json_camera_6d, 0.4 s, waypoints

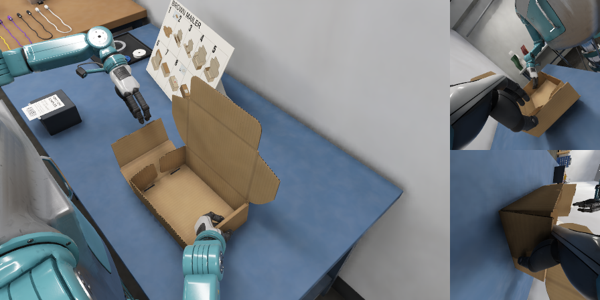R 7 205 850, 61 18 77, -61 -51 60, 7, tips 14 44 123, 21 65 124, 4 68 124. L -238 -94 936, 26 82 50, -57 -29 77, 36, tips 15 -21 124, 21 -72 126, 4 -73 125. Base. Camera 1597, 0 -68 -73
{"right": {"position": [0.007, 0.205, 0.850], "rotation": [-0.502, 0.841, 0.200, -0.615, -0.510, 0.602], "gripper": 0.007, "thumb": [0.014, 0.044, 0.123], "index": [0.021, 0.065, 0.124], "middle": [0.004, 0.068, 0.124]}, "left": {"position": [-0.238, -0.094, 0.936], "rotation": [-0.781, 0.489, -0.389, -0.567, -0.292, 0.771], "gripper": 0.036, "thumb": [0.015, -0.021, 0.124], "index": [0.021, -0.072, 0.126], "middle": [0.004, -0.073, 0.125]}, "base": [0.000, 0.000, 0.000]}

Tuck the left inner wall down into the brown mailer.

{"right": {"position": [0.008, 0.214, 0.857], "rotation": [-0.478, 0.851, 0.216, -0.618, -0.501, 0.606], "gripper": 0.000, "thumb": [0.017, 0.055, 0.118], "index": [0.021, 0.062, 0.123], "middle": [0.004, 0.068, 0.124]}, "left": {"position": [-0.264, -0.081, 0.999], "rotation": [-0.786, 0.451, -0.423, -0.514, -0.096, 0.852], "gripper": 0.036, "thumb": [0.016, -0.021, 0.125], "index": [0.021, -0.072, 0.126], "middle": [0.005, -0.072, 0.125]}, "base": [0.000, 0.000, 0.000]}
